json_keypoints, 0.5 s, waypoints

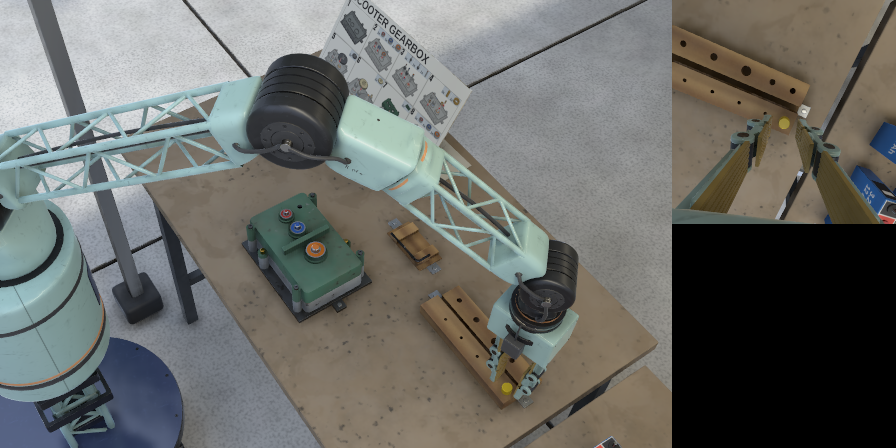R 692 -694 81, -1 1 -100, 26 -97 -1, 40. Camera 6 -1146 1547, 33 50 -80, 84 -55 0
{"arm": {"points": [693.0, -695.2, 201.2, 683.7, -664.8, 81.6, 699.4, -723.2, 80.8]}}

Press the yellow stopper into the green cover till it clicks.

{"arm": {"points": [692.0, -694.5, 178.7, 683.4, -664.9, 58.9, 699.6, -723.1, 58.6]}}
